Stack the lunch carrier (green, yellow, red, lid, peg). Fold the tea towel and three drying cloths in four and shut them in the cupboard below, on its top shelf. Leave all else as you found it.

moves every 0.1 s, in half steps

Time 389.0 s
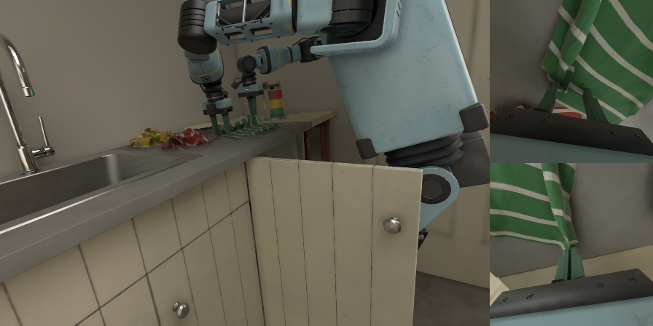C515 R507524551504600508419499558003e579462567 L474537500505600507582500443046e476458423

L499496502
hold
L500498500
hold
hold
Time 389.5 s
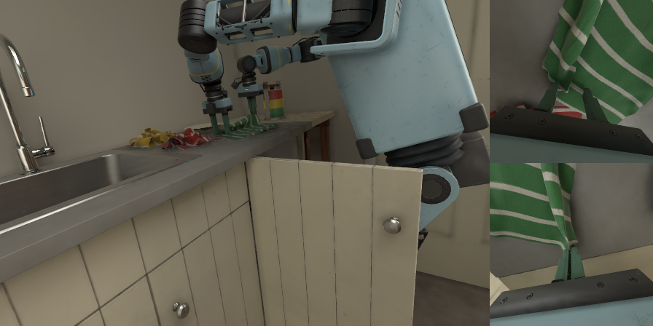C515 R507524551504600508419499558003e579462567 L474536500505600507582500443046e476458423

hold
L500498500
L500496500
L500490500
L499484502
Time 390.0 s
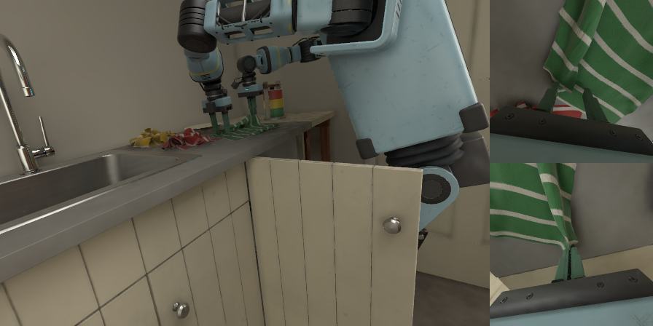C515 R507524551504600508419499558003e579462567 L474535500505600507582500443046e476457423

L498480504
L498480506
L493480510
L490482513
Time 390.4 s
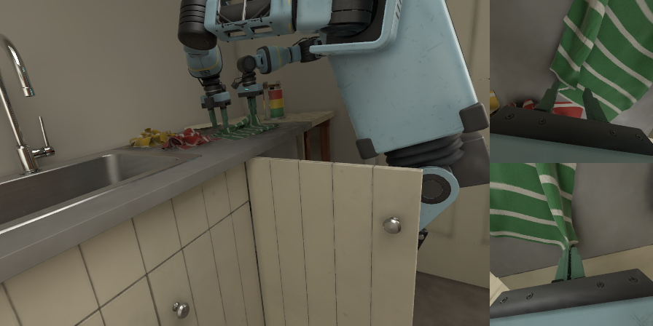C515 R507524551504600508419499558003e579462567 L473530502505600507582500443046e476456423

L489486515
L492490514
L493492510
L495496507
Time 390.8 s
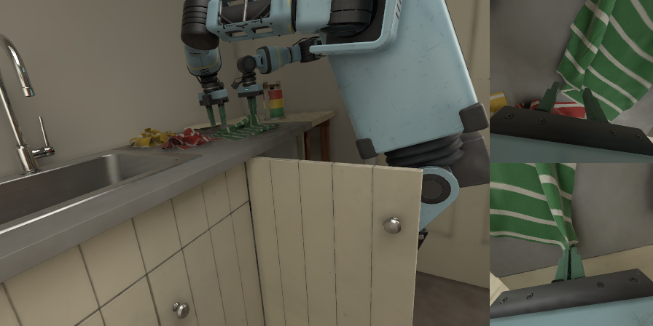C515 R507524551504600508419499558003e579462567 L471528505505600507582500443046e478456426

hold
L500500500
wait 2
L498500504501502503500
L497500507505504504497
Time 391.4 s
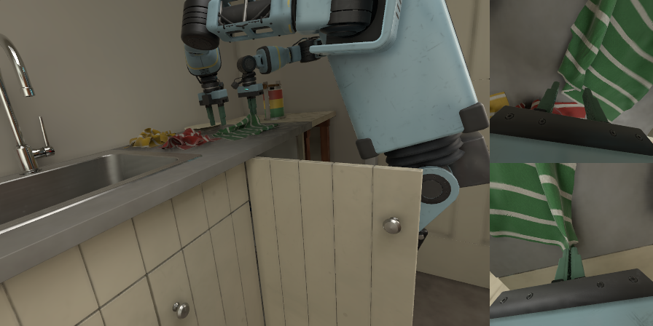C515 R507524551504600508419499558003e579462567 L471528505504600507582500443046e478456426

L495502517508508506500
L491504527511510509496
L490506533515514511500
L489506537516514513497e503502503
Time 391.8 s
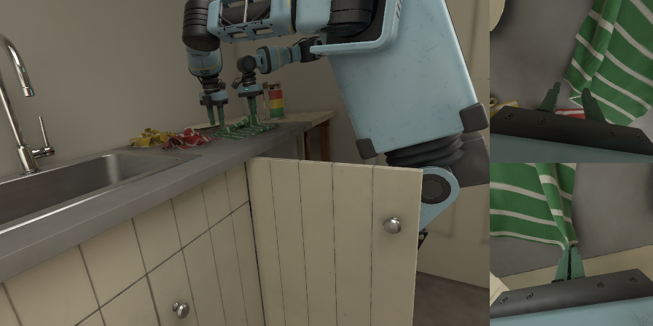C515 R507524551504600508419499558003e579462567 L469529510499599515577510437041e478457427

L488506534516514513500e502500505
L491506531515512511500
L493510521510508507500
L496512514505506504500
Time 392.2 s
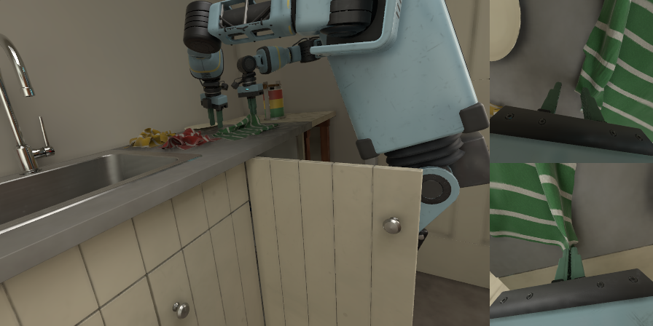C515 R507524551504600508419499558003e579462567 L467531517493596525570523432038e478458428

L497514507
L498514504502500501500
L498514504
L497512501
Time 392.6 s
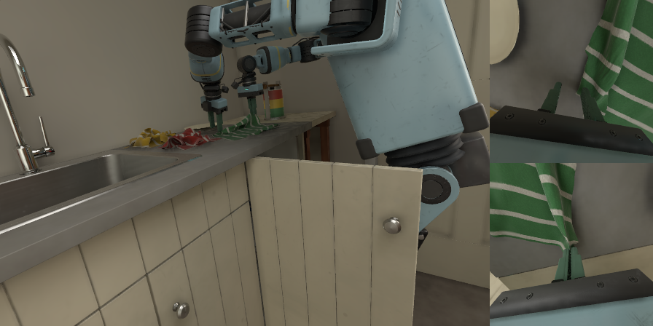C515 R507524551504600508419499558003e579462567 L467534518493596527569524432038e479460429

L499508502
L497504501
hold
hold
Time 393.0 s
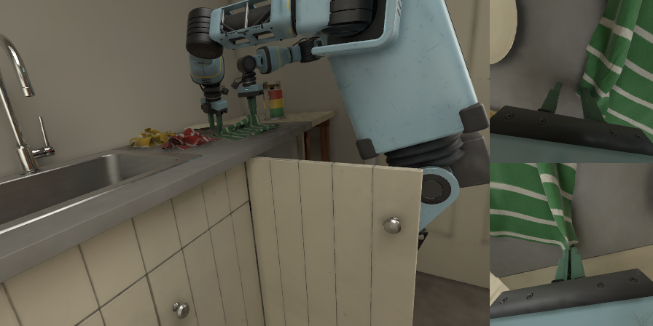C515 R507524551504600508419499558003e579462567 L466535518493596527569524432038e479461429

hold
L500502500
hold
L500504500
hold
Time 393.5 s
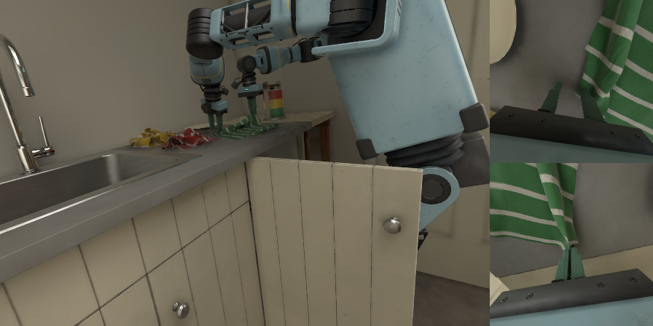C515 R507524551504600508419499558003e579462567 L466535518493596527569524432038e479461429

L500504500
L500504500
L497504501
L491502505
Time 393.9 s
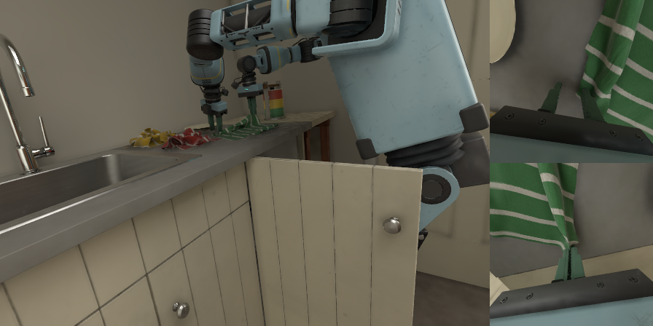C515 R507524551504600508419499558003e579462567 L466536518493596527569524432038e479462430

L488502508
L485502509
L485502511
R500500500 L486504512
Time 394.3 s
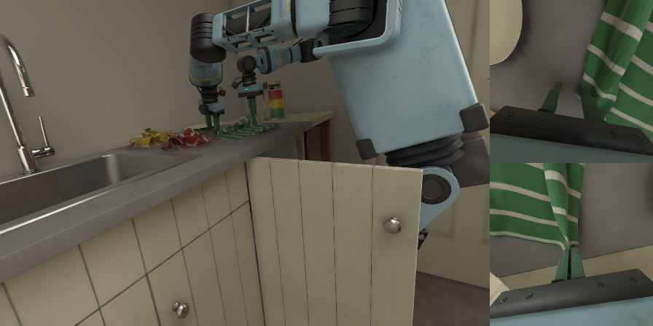C515 R507524551504600508419499558003e579462567 L463536520493596527569524432038e480463432

L487504510
L485502509
L485502509
L485504511
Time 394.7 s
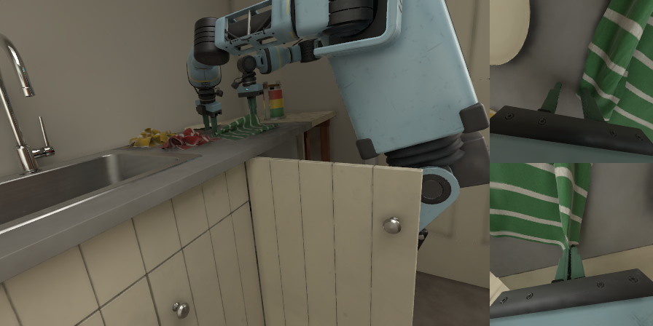C515 R507524551504600508419499558003e579462567 L460536522493596527569524432038e482465434

L483502510
L485502509
L489504506
L494504504
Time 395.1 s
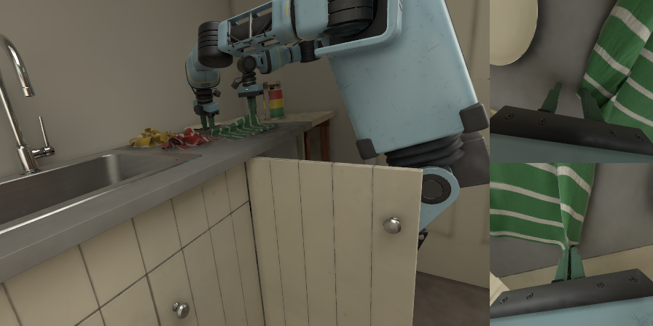C515 R507524551504600508419499558003e579462567 L457536524493596527569524432038e484467437

hold
hold
L500500500
L498498499
L497490501
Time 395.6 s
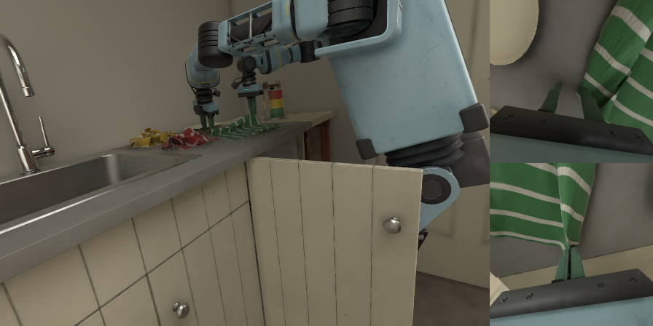C515 R507524551504600508419499558003e579462567 L457536524493596527569524432038e484467437

L500482500
L503478497498500499500
L507478494496500494500
L512480488493498486500
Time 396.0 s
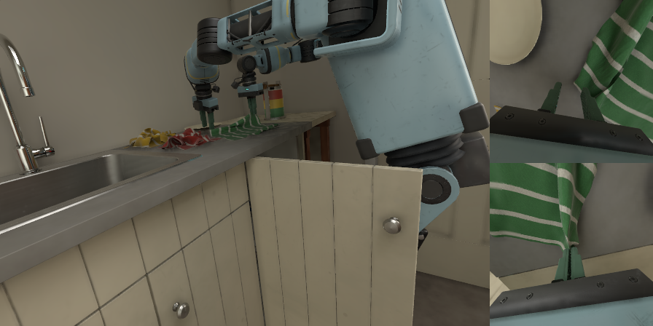C515 R507523551504600508419499558003e579462567 L458531523496597525570521431038e483465437

L518486479488498482503
L524490475487498479500
L523492477487498479500
L514496482489498485500
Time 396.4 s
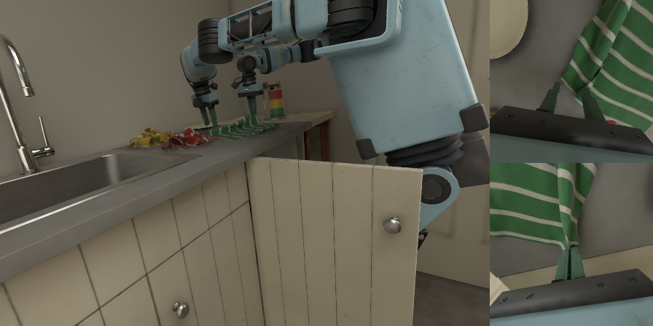C515 R507523551504600508419499558003e579462567 L462529518510598516573504432041e484464438

L508498491493498491500
hold
L501500498
hold
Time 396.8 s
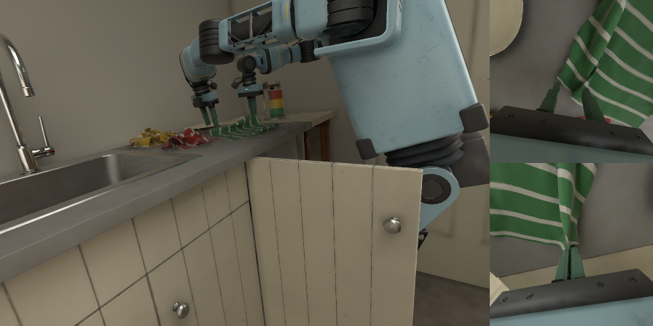C515 R507524551504600508419499558003e579462567 L463529517512598514573500432041e485465438

hold
L501502503501502498500
L502504505503504499495
L502508512503510497500
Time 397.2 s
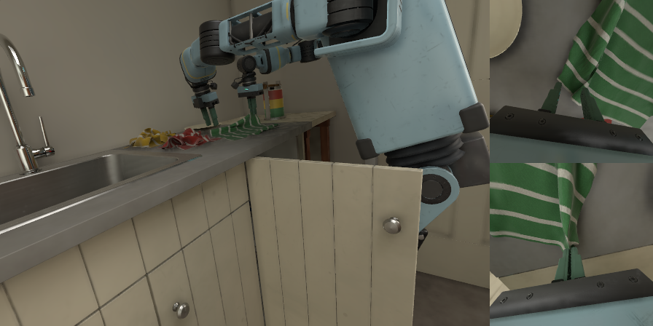C515 R507524551504600508419499558003e579462567 L463529518513598515572501430036e485465439

L501510518506514496494
L504514521507516494500
L502514520507516494500
L503514512504512495500
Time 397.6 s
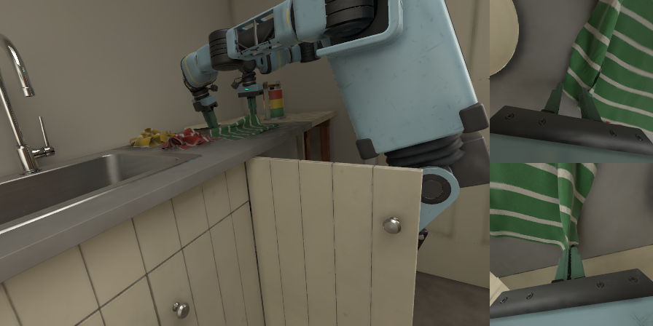C515 R507524551504600508419499558003e579462567 L464532522520597517563501423031e490469445

L502514505503506499500
L502514501
L502514496
L502512496500500500500
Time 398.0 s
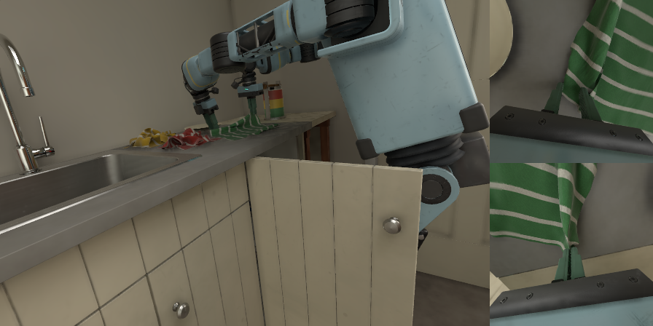C515 R507523551504600508419499558003e579462567 L464535522520596518562502422031e491471446

L502510496
L503506499
L500504500
hold
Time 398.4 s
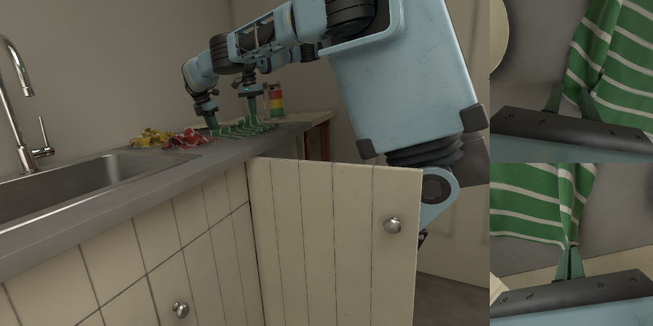C515 R507524551504600508419499558003e579462567 L464536522520596518562502421031e490472445

L500500500
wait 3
L500502500
L502506501
L502508501
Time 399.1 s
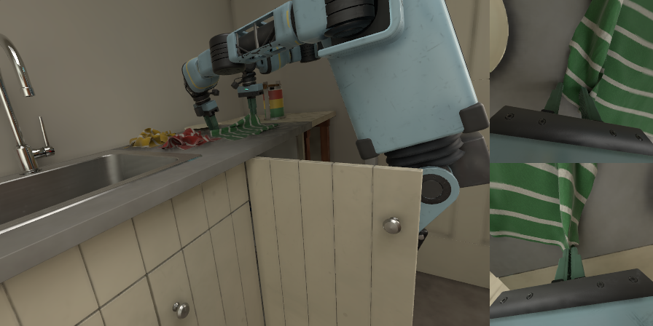C515 R507524551504600508419499558003e579462567 L465537522520596518562502421031e490472445

L502508501
L502508501
L502508501
hold
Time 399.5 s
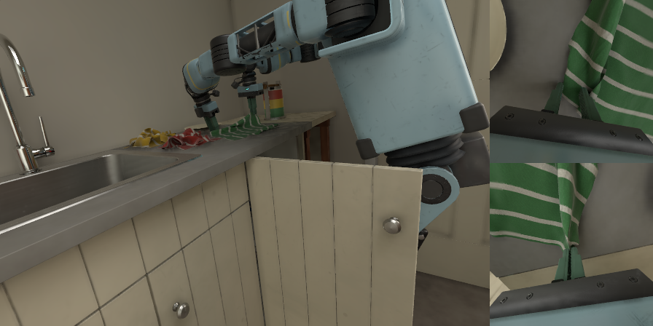C515 R507523551504600508419499558003e579462567 L465538522520596518562502422031e491473446

L502510501500500500493
hold
L502508501
hold
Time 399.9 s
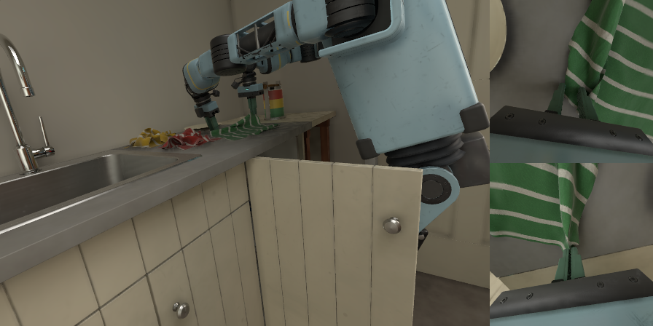C515 R507524551504600508419499558003e579462567 L465538522520596518562502422025e491473445

L502508501498500499496
hold
L502506501501500498495
hold
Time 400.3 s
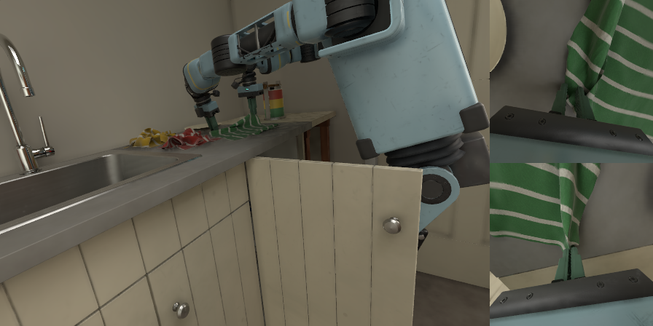C515 R507524551504600508419499558003e579462567 L465538522520596518562502422017e491473446

L501508498500500500495
hold
L501508498498500499497
hold
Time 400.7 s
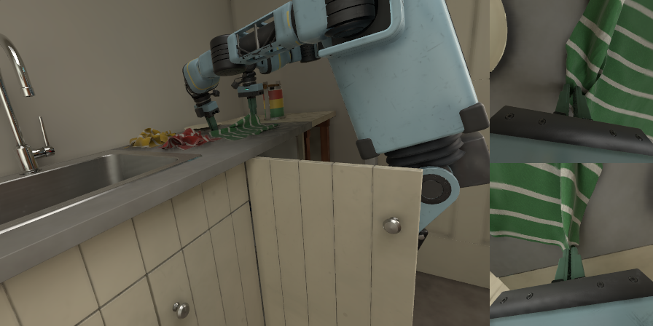C515 R507523551504600508419499558003e579462567 L465538522520596518562502422008e491473446

L501508498498502499497
R500500500
L500508500500500500500
hold
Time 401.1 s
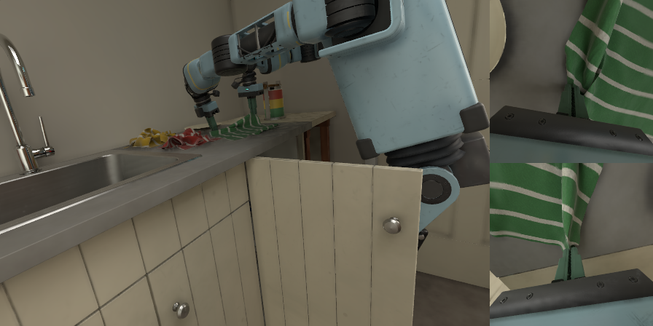C515 R508523551504600508419499558003e579462567 L465538522520596518562502421003e491473446

hold
hold
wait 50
L501506498
L501502498498498499500
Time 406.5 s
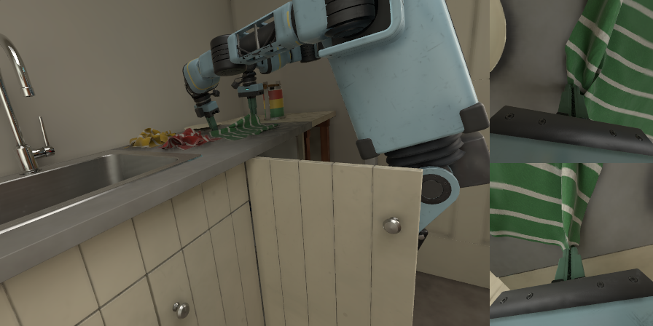C515 R507523551504600508419499558003e579462567 L465538522520596518562502422003e491473446

L500494496498496499500
L501482494497496501500
L499472491497496501500
L500468489497494501500
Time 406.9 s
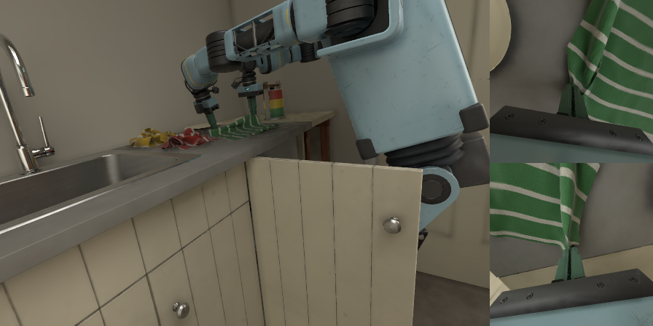C515 R507523551504600508419498558003e579462567 L465533521519597517565500424003e488471443

R500498500 L502468486497492501500
R500494500 L503468484497492501500
R497486501 L507464479497490501500
R497478501497500501500 L514460471495488502500
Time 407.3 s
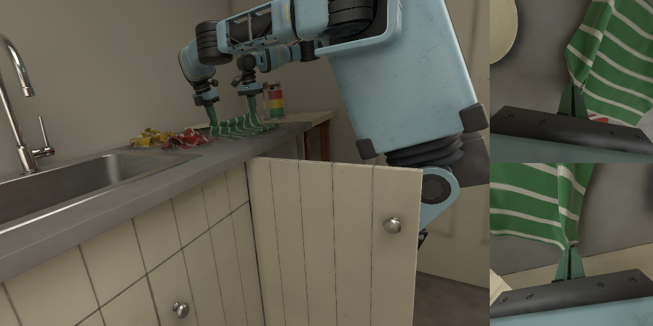C515 R507521551504600508419499558003e579461567 L466525517516597516570500429003e483466436

R497470501 L517456466494486504500e472458453
R497468501497500501500 L516456463494486504500e478454456
R497468501 L516456463494486504500
R497466503499500502500 L516454463494486504500
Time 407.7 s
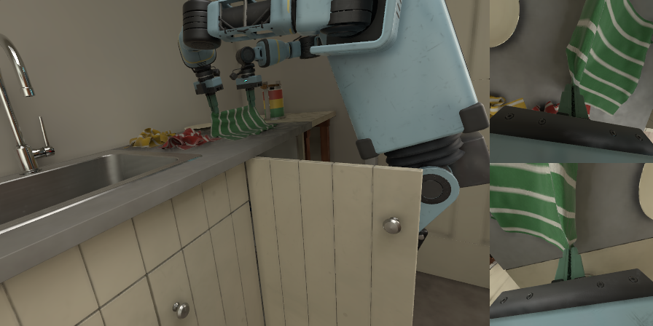C515 R506514552503600506419499558003e580458567 L470515509511598513577500437003e478456427

R498466499 L516456463495486502500
R502462496497500501500 L515452465497488503500
R504456491497500501500 L514450467497492503500
R509452484497500503500 L512446466495496502500
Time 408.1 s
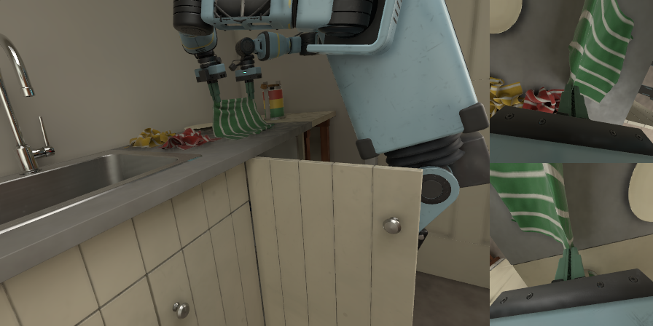C515 R507505550501600504418498558003e580455567 L473505502508599512582500443003e475449419

R513448479e510474502 L510446467
R516444478497502501500e511468500 L507444468497500501500e498464473
R515444476497502501500 L507442468497500501500e502462475
R514444478497500501500 L507442468
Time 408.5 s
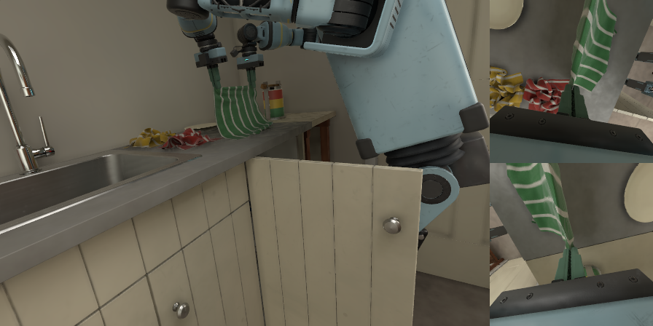C515 R510493544499600501419498558003e583449567 L476492495507599511582500443003e475442413

R513444479497500501500 L506442470497500503500
R514444482496500500500 L504444471
R513440486497500503500 L502438475496500500500
R509438489497502501500 L500438480496500500500
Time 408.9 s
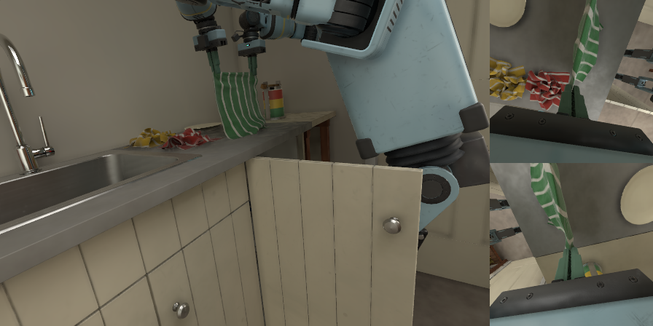C515 R512480540496600498418498558003e584444567 L477479490507599509582500443003e476436408

R506438492497502501500 L498436484e512464497
R504436495497500501500 L496436483
R506442496e500468489 L496440483497500503500
R506448496500500500500e502470490 L495448487
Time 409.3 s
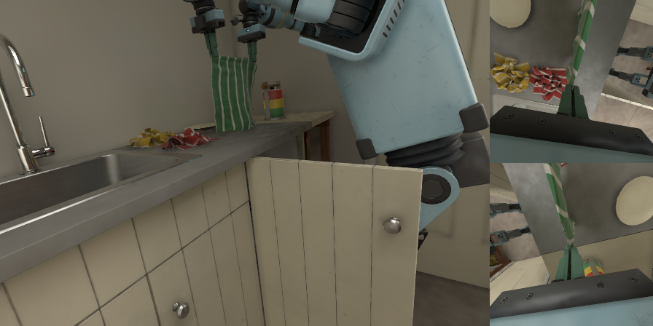C515 R513467537495600495418498558003e584438565 L477466487505600508582500443003e478429407

R503464499e503480493 L495464491
R501482503500502500500 L496480494
R500494504
R502502505
